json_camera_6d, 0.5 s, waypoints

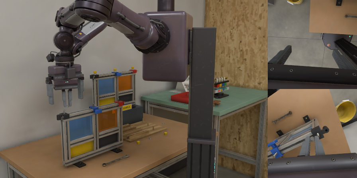R -308 69 1336, 2 98 18, -92 9 -38, 12. L -246 33 1053, 1 98 18, 72 -13 68, 110. Base. Camera 1344, -1 -98 -19
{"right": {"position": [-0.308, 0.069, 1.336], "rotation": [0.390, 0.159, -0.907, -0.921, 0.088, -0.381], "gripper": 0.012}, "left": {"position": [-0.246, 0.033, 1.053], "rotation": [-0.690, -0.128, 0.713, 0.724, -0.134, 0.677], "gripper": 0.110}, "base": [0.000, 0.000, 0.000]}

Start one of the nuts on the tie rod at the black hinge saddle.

{"right": {"position": [-0.326, 0.072, 1.341], "rotation": [0.497, 0.156, -0.854, -0.868, 0.100, -0.487], "gripper": 0.000}, "left": {"position": [-0.246, 0.034, 1.053], "rotation": [-0.690, -0.127, 0.713, 0.724, -0.135, 0.676], "gripper": 0.110}, "base": [0.000, 0.000, 0.000]}
